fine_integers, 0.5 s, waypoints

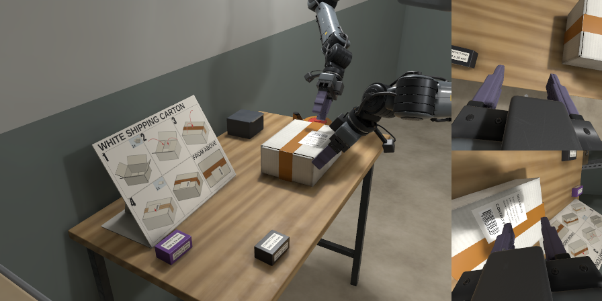R 325 -96 191, 50 48 -72, 52 50 69, 44. L 437 194 193, 40 -43 -81, -72 -69 0, 70. Camera 840 1017 659, -16 -88 -44, -98 20 -5
32459,-9640,19059,10471,24592,9940,4446,43738,19439,19281,25513,-10932,8284,6963

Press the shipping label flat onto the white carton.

26628,-15280,23175,10461,24580,9982,7026,43724,19418,19283,25519,-10931,8280,6964
